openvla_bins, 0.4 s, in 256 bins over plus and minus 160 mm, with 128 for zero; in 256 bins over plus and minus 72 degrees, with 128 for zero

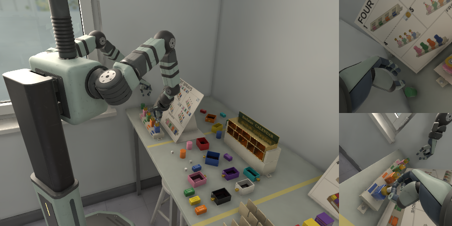R -68 44 1258, -2 89 45, -42 -42 80, 0, tips 14 33 89, 17 42 90, 5 37 55, -9 34 50. L -158 -125 1511, -2 89 45, -91 17 -39, 22, tips 12 -22 105, 20 -57 106, 5 -57 105, -8 -33 56. Base. Camera 708, 2 -89 -46

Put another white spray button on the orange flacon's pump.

128 119 123 128 128 128 38 128 121 128 127 138 129 128 128 132 128 128 131 128 128 127 128 128 128 70 128 128 128 128 128 128 128 128 128 128 128 128 128 128 128
